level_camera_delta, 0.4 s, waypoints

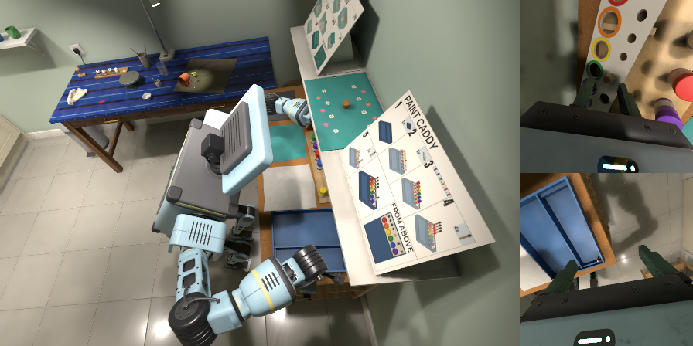R 46 893 151, 0 100 0, -11 0 -99, 110. L 266 1062 812, 46 89 -5, -89 46 1, 42. Base. Camera 1127, -10 84 53, 99 12 0

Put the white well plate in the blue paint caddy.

L507510496502501519498
